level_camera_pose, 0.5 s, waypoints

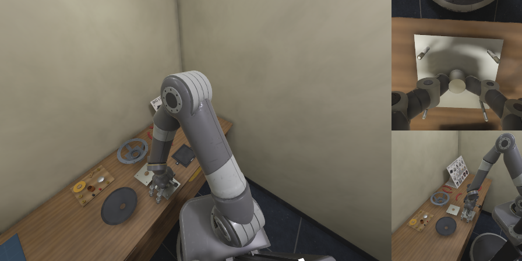R -177 831 286, -1 100 0, -61 -1 -79, 17, tips 0 -21 175, 30 98 175, 0 19 178, -30 98 175. Base. Camera 864, 0 75 66, 100 0 0
R456708321499600500439499421017t500500500i500500500m500500500r500500500 B500500500

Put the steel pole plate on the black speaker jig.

R460698332500600500439500421002t500527486m500455474
